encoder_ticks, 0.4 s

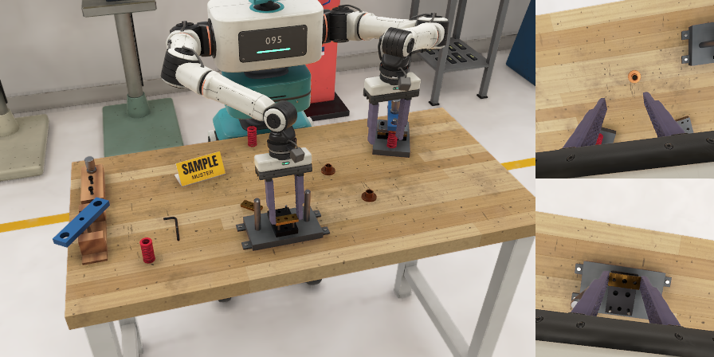R joints 102 12 -110 61 -79 72 -134, 626 -89 76, 20 0 -98, 2 -100 0, 57. L joints 101 37 -83 84 -82 105 -131, 510 210 188, 0 0 -100, 2 -100 0, 68. Torso joints 370. Base. Camera 1651 -368 976, -78 18 -59, 23 97 -1
3209,2185,792,2743,1145,2873,525,57,3203,2471,1103,3005,1113,3240,563,68,370,0,0,2048

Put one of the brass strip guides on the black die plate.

3204,2185,789,2744,1142,2867,527,51,3202,2472,1102,3006,1113,3240,563,68,370,0,0,2048
